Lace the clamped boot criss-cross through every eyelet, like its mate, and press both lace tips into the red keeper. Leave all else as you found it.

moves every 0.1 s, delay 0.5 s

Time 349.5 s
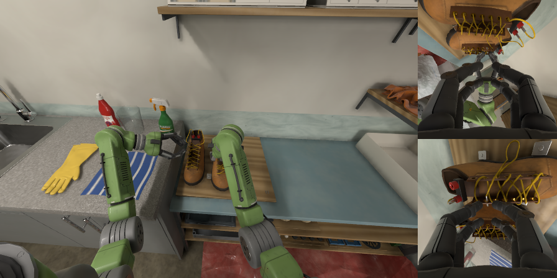C542 R505636376494582556496556417015t518485647i518516647m482515646r482485647e530627280 L468618365585545529501444583014t519515647i518485647m482485647r482515647e436631284

R502513507
R505511505
R506507503
R504503501
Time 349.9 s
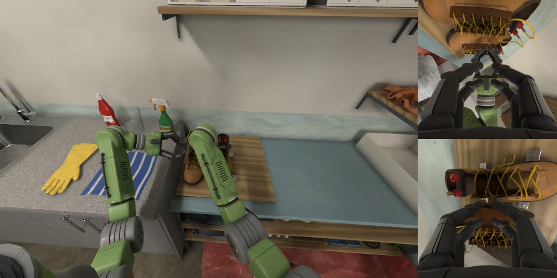C542 R500638377520581555498556417015t518485647i518515647m482515646r482485647e521623283 L468618365585545529501444583014t519515647i518485647m482485647r482515647e436631284

hold
hold
hold
R502500499
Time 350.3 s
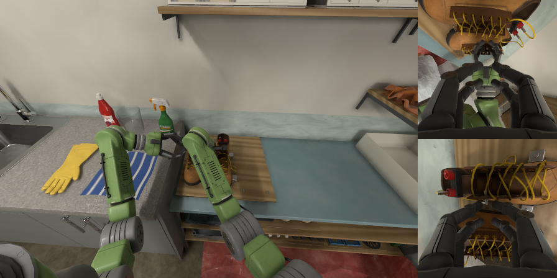C542 R501642380522581554499556417015t518485647i518515646m482515646r482485647e521624283 L468618365585545529501444583014t519515647i518485647m482485647r482515647e436631284

Ri500499500
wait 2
Rt500505500i500495500m500495500r500505500
hold
Rt500505500i500495500m500495500r500505500
Rt500505500i500494500m500495500r500505500
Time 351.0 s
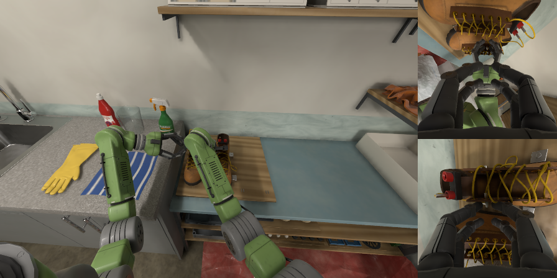C542 R501643380522581554499556417014t518485647i518515647m482515646r482485647e522624283 L468618365585545529501444583014t519515647i518485647m482485647r482515647e436631284

Rt500505500i500494500m500495500r500505500
Rt500503500i500493499m500495500r500505500
Rt500500499i500498499m500495500r500506500
Rm500494499r500506499
Rm500493499r500507499
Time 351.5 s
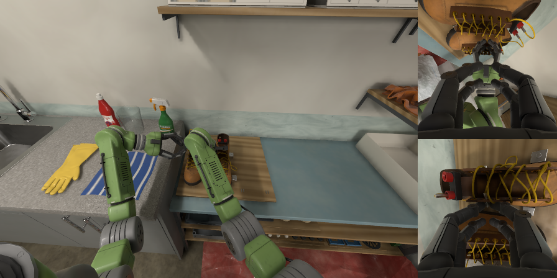C542 R501643380522581554499556417005t518491647i518511647m482510647r482491647e522624283 L468618365585545529501444583014t519515647i518485647m482485647r482515647e436631284

Rt500505499i500491497m500494497r500507497
Rt500508497i500486495m500489494r500512494
Rt500509497i500486494m500488493r500512493
R500500499500499502500r500512494
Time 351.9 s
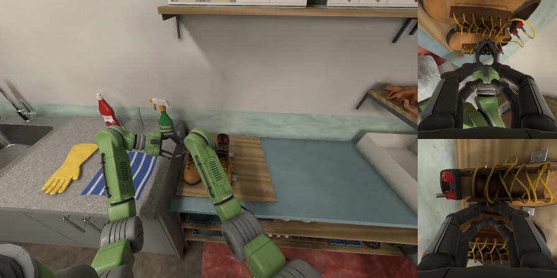C542 R501643380522581554499556417004t518491647i518511648m482507648r482494648e522624283 L468618365585545529501444583014t519515647i518485647m482485647r482515647e436631284

R497498499500498504500t500507497i500489495m500490495r500510495
R495497498500497506500t500505498i500492497m500493497r500507497
R494498498500496506500t500504498
R495498498500496506500
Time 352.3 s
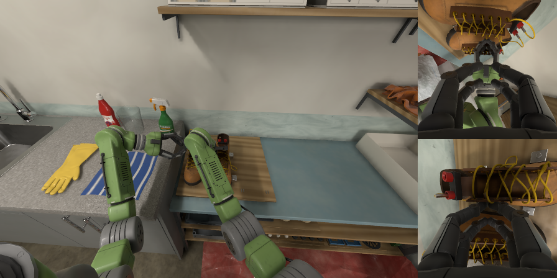C542 R501643380522581554499556417001t518492647i518509647m482506647r482495647e522624283 L468618365585545529501444583014t519515647i518485647m482485647r482515647e436631284

R497498498500497505500r500507497
R498497497500497506500
R499495496499498507500
R500491494497499510500
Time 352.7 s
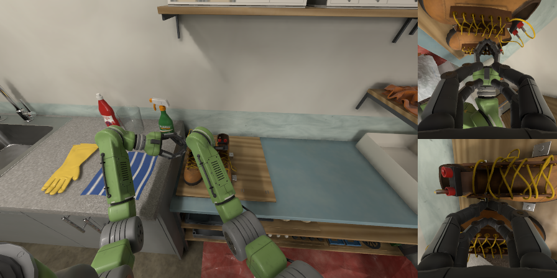C542 R499642380514582555498556417001t518492647i518509647m482506647r482495647e523624283 L468618365585545529501444583014t519515647i518485647m482485647r482515647e436631284

R501486492495499514500
R502484491494498517500
R503484491494498518500
R504484491494498519500t500507498i500490496m500491496r500509496
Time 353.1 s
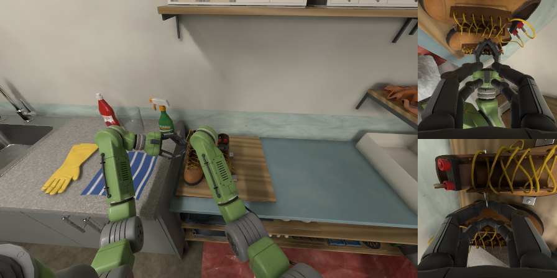C542 R497641379505583555497555417001t518491647i518509647m482506647r482495647e525625283 L468618365585545529501444583014t519515647i518485647m482485647r482515647e436631284

R504484492493498519500t500507497m500490495r500510495
R505484492493498518500t500508497i500488495m500489495r500511495 L503495498498500498500
R506482493493499518500t500508496i500487494m500488494r500512494 L506487498493501494500
R508481493493499518500m500488495 L508481498489501491500
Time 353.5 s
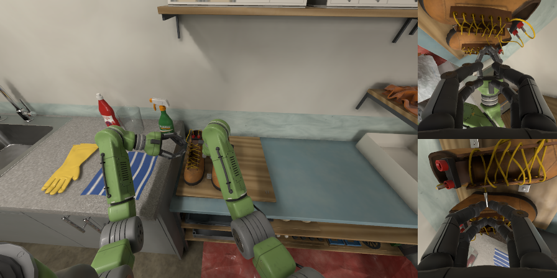C542 R497634376484586549486547413001t518491647i518509647m482506647r482495647e530623284 L468618365585545529501444583014t519515647i518485647m482485647r482515647e436631284

R510480493493498519500 L510477498487501490500
R510480493494498519500 L511476498486501489500
R510479494494498519500 L511476498486502488500
R510480494493498518500 L511476497487502488500
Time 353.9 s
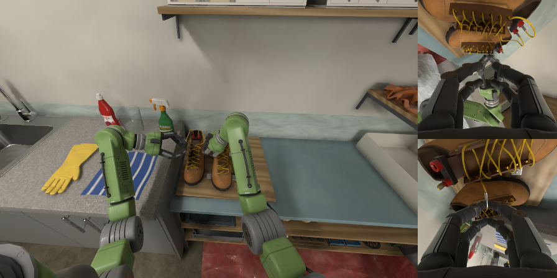C542 R497627373460582541477534409001t518492647i518509647m482506647r482495647e537620285 L469615364586543526500448585014t519515647i518485647m482485647r482515647e435629285

R510479494494498518500 L511476497487501488500
R510480493494499518500 L511476497486501488500
R510480493494498519500 L511476497486502488500
R510480494494498519500 L511476497486502488500
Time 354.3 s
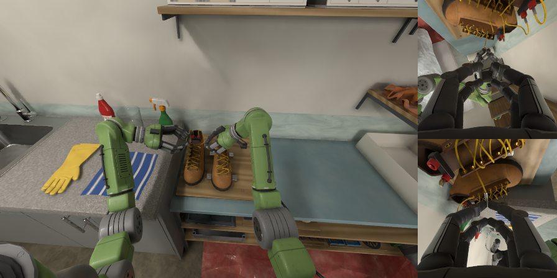C542 R500618370438571533472519406000t518492647i518508647m482506647r482495647e544618286 L473605364593533517495467594014t519515647i518485647m482485647r482515647e435625290

R510480494493498518500 L511477498486501489500
R509480493493498518500t500507497i500489495m500490495r500510495 L511477498487501489500
R509480493494498518500t500506498i500490496m500491496r500509496 L512477497487501488500
R509481493494499519500i500491497r500508497 L514480496487501488500
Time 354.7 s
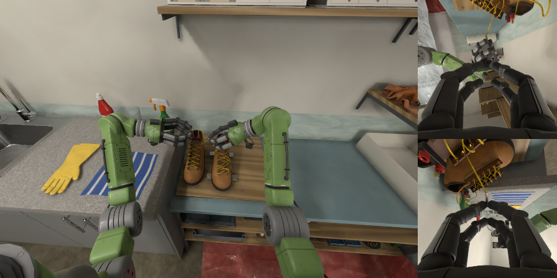C542 R503609367420555525471503404000t518492647i518508647m482506647r482495647e551616287 L478594363598519509493488599014t519515647i518485647m482485647r482515647e435622293

R509481493494499519500t500505498i500492497m500493497r500507497 L518486495487501488500
R509481493494498518500i500493497 L522492495488501489500
R509480494494498518500i500491497m500492497 L523499495489501491500
R508480494494498519500i500492497m500493497 L523503496491501493500
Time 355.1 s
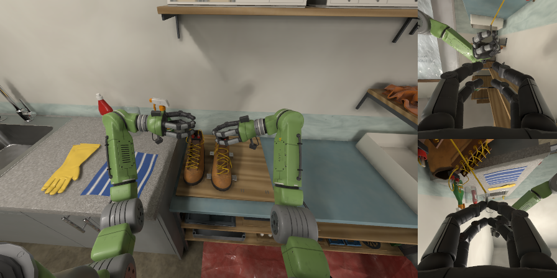C542 R506599365408534519475486404001t518492647i518508647m482506647r482495647e555616286 L482583362600504505494510599014t519515647i518485647m482485647r482515647e436620294

R508481493494499519500 L522506496493501494500
R508481493494499518500i500491496r500508496 L521506495494501494500
R508482493495498517500t500506497i500490496m500491496r500509496 L521506495494500494500
R506486494496499513500t500507497i500489495m500490495r500510495 L516505496495500496500
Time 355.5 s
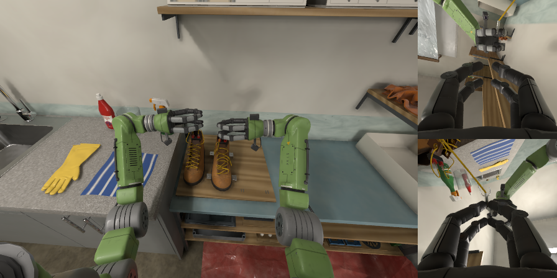C542 R509590362402510515483472406001t518492647i518509648m482506647r482494647e558618285 L490579360599490504499529596014t519515647i518485647m482485647r482515647e440623291

R504494497498500507500t500508497m500489495r500511495 L508502498
Rt500507497m500490495r500510495
Rt500505498i500493497m500493497r500507497 L501500499500500500500
hold
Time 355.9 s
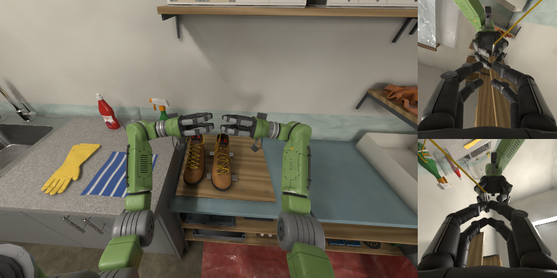C542 R513580360402483513494460409001t518492647i518509648m482506647r482495647e559620282 L500581359598480505503539592014t519515647i518485647m482485647r482515647e445627287

hold
hold
hold
L506502498
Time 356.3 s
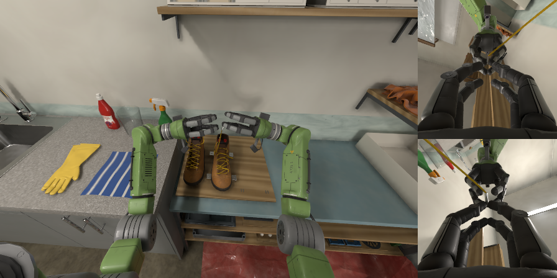C542 R513579359403479514496459409001t518492647i518509647m482506647r482495647e559621281 L501582359598480505504540591014t519515647i518485647m482485647r482515647e446628286

L512504498
L515504497
L514504497
L509503498
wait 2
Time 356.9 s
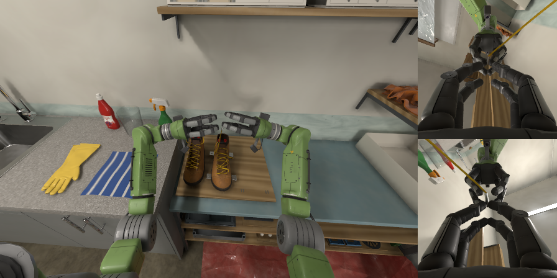C542 R513579359403479514496459409001t518492647i518509648m482506647r482494647e559621281 L502582359598480505504540591014t519515647i518485647m482485647r482515647e447628286

hold
hold
Lt500497500i500503500m500504500r500497500
Lt500495500i500505500m500506500r500495500
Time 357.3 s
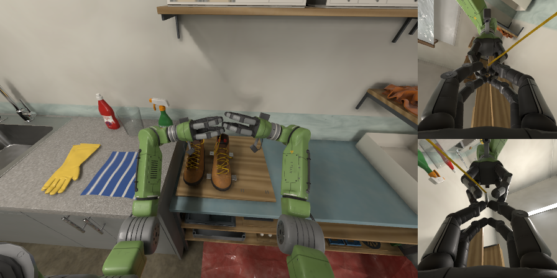C542 R513579359403479514496459409001t518492647i518509648m482506647r482494647e559621281 L506583358598480505504540591014t519515647i518485647m482485647r482515647e448629285

Lt500495500r500495500
Lt500495500i500505500m500506500r500494500
Lt500495500i500505500m500506500r500494500
Lt500497500i500505500m500506500r500494500
Lt500500499i500500499m500506500r500494500
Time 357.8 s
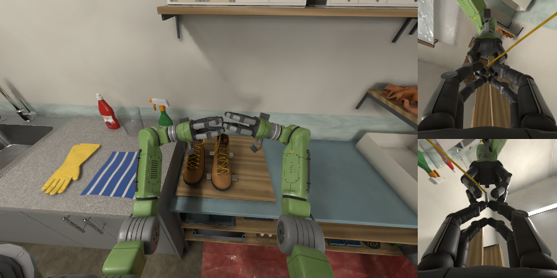C542 R513579359403479514496459409001t518492647i518509648m482506647r482494647e559621281 L506583358598480505504540591009t519512647i518487647m482487647r482513647e448629285

Li500500499m500507499r500493499
Lt500495498i500506498m500506497r500494497
Lt500491497i500512496m500511494r500490494
Lr500490494
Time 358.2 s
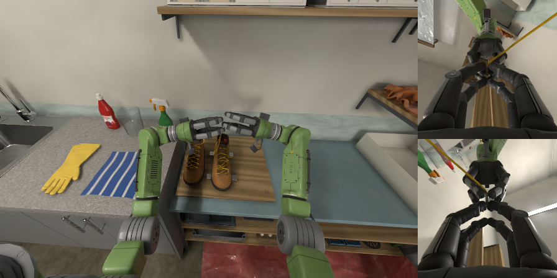C542 R513579359403479514496459409001t518492647i518509648m482506647r482494647e559621281 L506584358598480505504540591002t519509647i518490647m482493648r482507647e448629285

hold
hold
hold
Rt500502499i500496499m500497499r500504499
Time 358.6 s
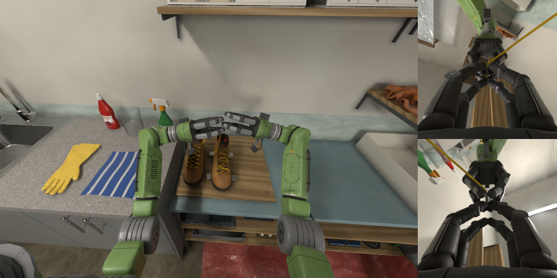C542 R513579359403479514496459409001t518492647i518509648m482506647r482494647e559621281 L506584358598480505504540591001t519508647i518491647m482494648r482506648e448629285

Rt501500500i500499500m500499500r500501500
Rt500499500i500501500m500501500r500499500
Rt500498500i500502500m500502500r500498500
Ri500502499m500502499r500498499
Rt500497500i500503500m500503500r500497500
Rt500495500i500506500m500507500r500492500
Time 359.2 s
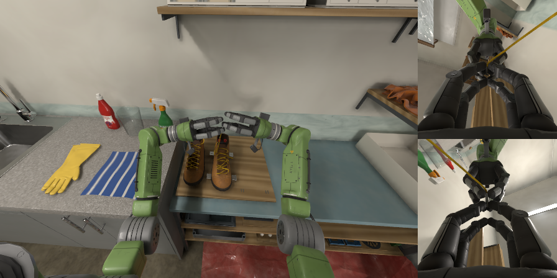C542 R513579359403479514496459409002t518491647i518509648m482507647r482494648e559621281 L506584358598480505504540591001t519508647i518491647m482495647r482506647e448629285

Ri500504500m500506500r500493500
Rt500498499i500502499r500495499
hold
hold
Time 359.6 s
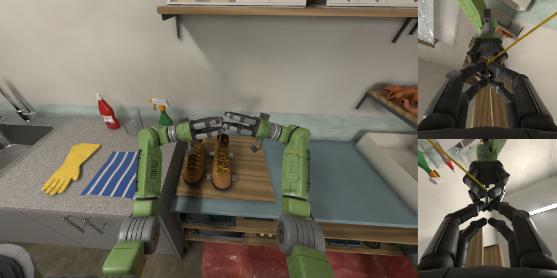C542 R513579359403479514496459409007t518489647i518511647m482509647r482492647e559621281 L506584358598480505504540591001t519508647i518491647m482495647r482506647e448629285

hold
hold
hold
R509503497 L499507503504499506500t500490496i500514494m500514493r500486494
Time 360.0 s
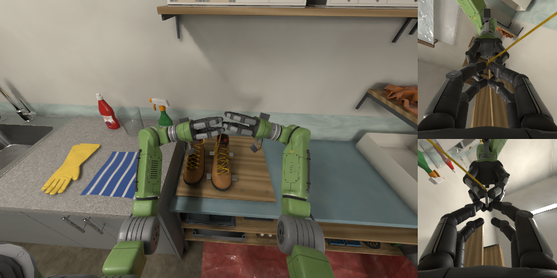C542 R513579359403479514496459409014t518485646i518515647m482515647r482485646e559621281 L506584358598480505504540591001t519508647i518491647m482495647r482506647e448629285

R518507495501500499500 L498514508508498512500i500515493m500515492r500485493
R525511496504500496500 L498518510510498515500
R526513499508500492500 L498519510510498517500t500490495
R524514501511500489500 L497519511510498517500
R521514502513500487500 L497519511510497517500
R519513502513500487500 L497519510510497517500i500516493
R518513502513501487500 L497518510510498517500
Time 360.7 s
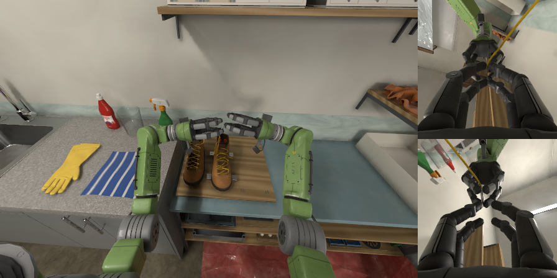C542 R518581358403481514495460409014t518485646i518515647m482515647r482485646e561622281 L505588361599490506498534594000t519507647i518491647m482495647r482506647e447627288

R518513502513501487500 L498519510510498517500
R519513502513501487500 L498519510510497517500
R519513502513501487500 L498519510510497517500
R518513502512501487500 L498519510511498517500
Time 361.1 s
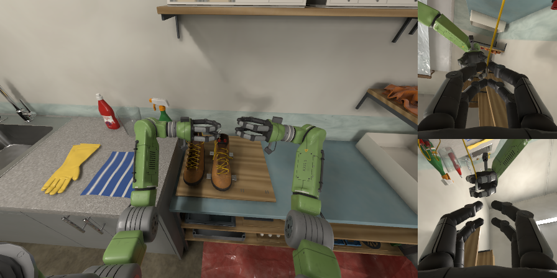C542 R527587359401495512490477403014t518485646i518515647m482515647r482485646e566618284 L504597366599513509488517598000t519507647i518491647m482495647r482506647e446624292

R518513502512501487500 L499519510511498517500
R518514502513501486500 L499519509510497517500
R519514502513501486500 L501519507510497516500
R519513502513500487500 L503519505510497516500
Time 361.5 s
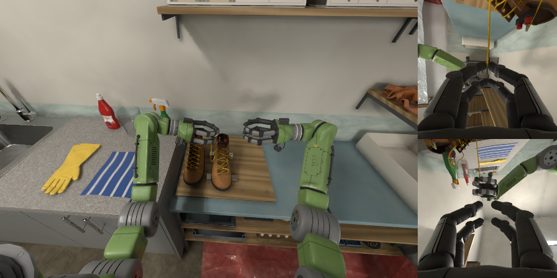C542 R534593360402511514486498401014t518485646i518515647m482515647r482485646e570616286 L502606371592535516483499599000t519507647i518491647m482495647r482506647e448622294

R518513501513500487500 L505519504510497517500
R518513501513501487500 L505518503511497517500
R518514501513501487500 L507518501511498517500
R518514502513501487500 L508518500510498517500
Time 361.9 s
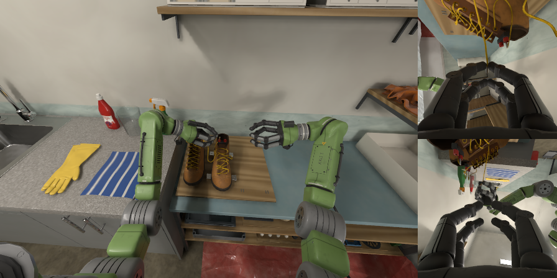C542 R542600362406527519486519403014t518485646i518515647m482515647r482485646e573615286 L501614376581553526483479596000t519507647i518491647m482495647r482506647e450623294

R517513502512501488500 L511518500510497517500
R516512501511501489500 L515517500510497516500
R510508500507501493500 L522513499509498513500
R504503499 L526508499507498510500
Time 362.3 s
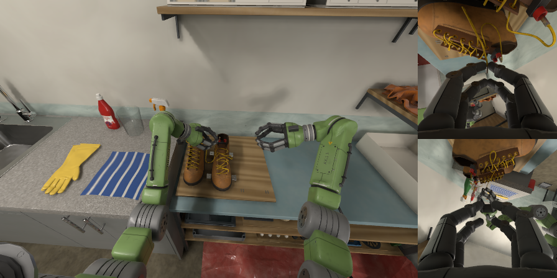C542 R550606363412541526491540409014t518485646i518515647m482515647r482485646e574616285 L502623378565566538487461591000t519507647i518491647m482495647r482506647e455626291

R501500499 L525508501504499507500
L521508503502499504500
L513511505501500502500
L506511506501500501500
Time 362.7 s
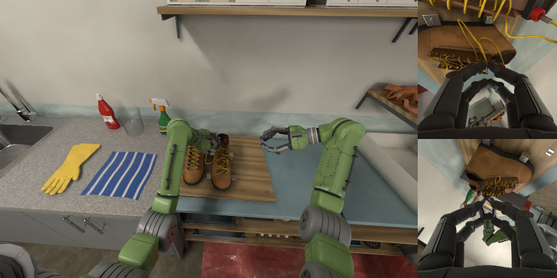C542 R556611365421550535498555417014t518485646i518515647m482515647r482485646e575619284 L506630379547573550495446584000t519507647i518491647m482495647r482506647e462630287

L501507504
hold
hold
hold
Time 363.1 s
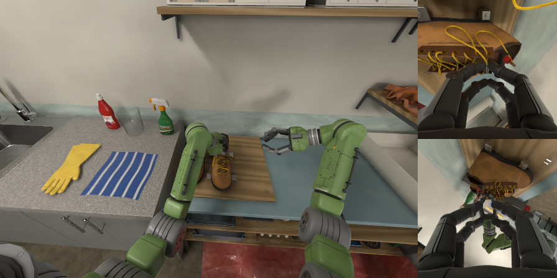C542 R556612365421550535498556417014t518485646i518515647m482515647r482485646e575619284 L515634380540574554499441581000t519507647i518491647m482495647r482506647e467630286

hold
hold
hold
L504501499501501499500
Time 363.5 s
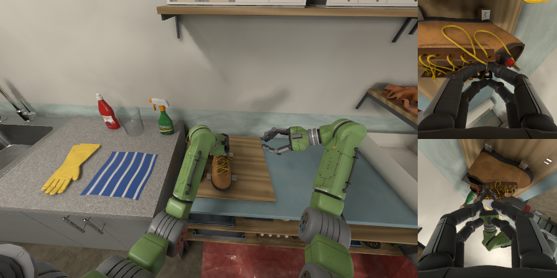C542 R556612365421550535498556417014t518485646i518515647m482515647r482485646e575619284 L515636382540574555499441581000t519507647i518491647m482495647r482506647e467630286

L506501499502501498500
L507502499503502498500
L507502499505502499500
L507502499506501500500
L507503498507501501500
L507503498507500502500
L506503498506500502500
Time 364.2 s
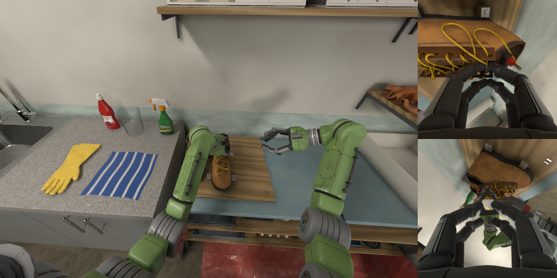C542 R556612365421550535498556417014t518485646i518515647m482515647r482485646e575619284 L517637382542572555499439580000t519507647i518491647m482495647r482506647e467631286

L504502499504500501500
hold
hold
hold
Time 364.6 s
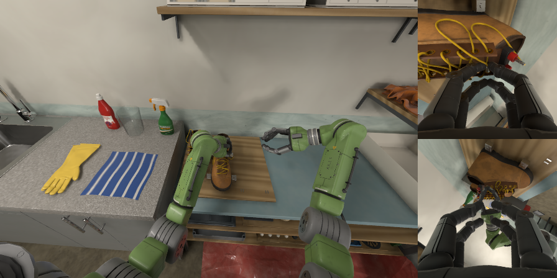C542 R556612365421550535498556417014t518485646i518515647m482515647r482485646e575619284 L519638382543567561501433574000t519507647i518491647m482495647r482506647e467634282

hold
Li500515493
Lt500494497i500510495m500509495r500491495
Lt500502499i500501498m500498498r500501498
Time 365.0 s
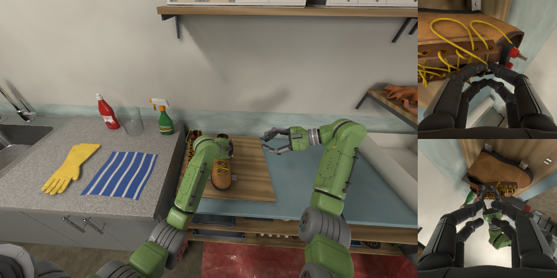C542 R556612365421550535498556417014t518485646i518515647m482515647r482485646e575619284 L520638382542565564502429571000t519507647i518491647m482495647r482506647e467635281

Lt500507500i500495500m500491500r500508500
Lt500507500i500493500m500491500r500508500
Li500493501
Li500497500m500496500
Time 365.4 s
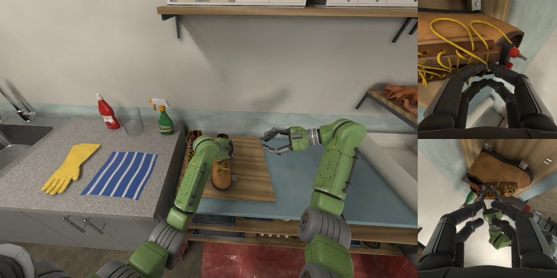C542 R556612365421550535498556417014t518485646i518515647m482515647r482485646e575619284 L520638382542565564502429571000t519507647i518491647m482495647r482506647e467635281

hold
hold
hold
hold
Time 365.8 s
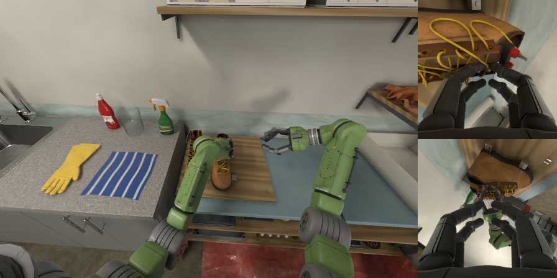C542 R556612365421550535498556417014t518485646i518515647m482515647r482485646e575619284 L521638382542565564502429571012t519514646i518487646m482488646r482513646e467635281

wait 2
L501494492500497504500
L502488486500493508500
L504486485500489510500
L507489487500488512500
L511494493500487513500
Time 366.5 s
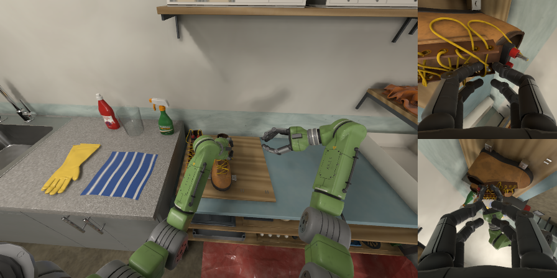C542 R556612365421550535498556417014t518485646i518515647m482515647r482485646e575619284 L520638382542565564502429571014t519515646i518485646m482485646r482515646e467635281

L514499498500486514500
L515501501500486514500
L515503502501487513500
L512506505501490510500
